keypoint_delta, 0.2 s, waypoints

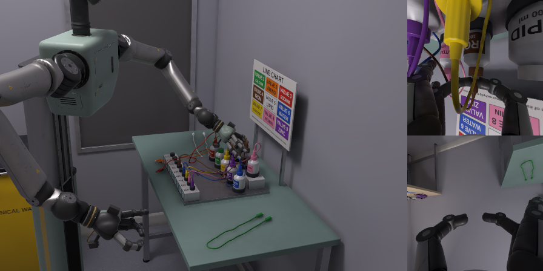R -145 765 1059, 88 47 6, -7 1 100, 24, tips 0 -22 129, 23 99 132, 0 20 131, -23 102 129. L 222 836 1872, 82 50 -28, 33 -2 94, 6, tips 0 13 131, 23 -78 145, 0 -11 133, -23 -78 145. Base. Camera 993, 1 39 92, 100 -3 0

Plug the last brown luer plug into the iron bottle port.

R500500500499500505500500496t500500500i500504496m500500500r500499500 L500500500498499495502499506t500482486i500500500m500529476r500500500 B500500500
